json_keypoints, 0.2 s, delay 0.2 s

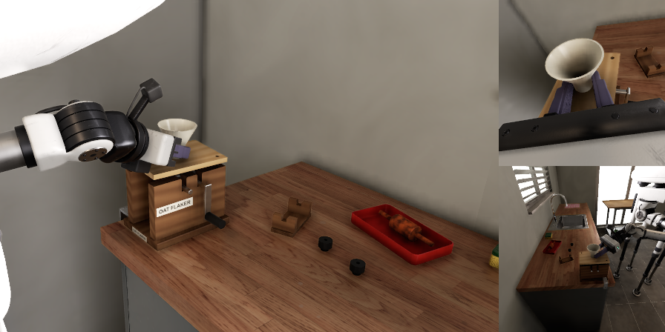R 813 98 965, 91 -14 -40, -17 -98 -4, 30. Base. Camera 102 -248 1261, 89 26 -38, 30 -95 5
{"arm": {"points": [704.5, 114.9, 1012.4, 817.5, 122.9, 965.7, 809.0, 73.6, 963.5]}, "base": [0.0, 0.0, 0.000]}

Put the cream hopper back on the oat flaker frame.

{"arm": {"points": [705.2, 116.3, 999.1, 815.1, 108.8, 950.5, 811.8, 89.1, 950.2]}, "base": [0.0, 0.2, 0.000]}
